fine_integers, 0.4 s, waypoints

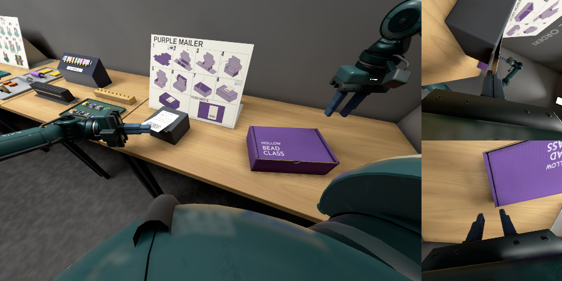R 328 -475 150, -1 -1 -100, 34 94 -1, 34. L 482 81 90, -15 -98 -12, 15 -14 98, 0. Base. Head -16 48. Camera 106 -23 398, 65 -19 -74, -28 -96 0
32806,-47537,14967,-5489,-30887,156,3426,48166,8112,9026,16931,165,-2360,28,0,0,0,-2856,8306

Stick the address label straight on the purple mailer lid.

32775,-47571,14929,-5491,-30893,161,3426,46292,5475,13964,16955,265,-2331,6,-19,-9,4,-2851,8304
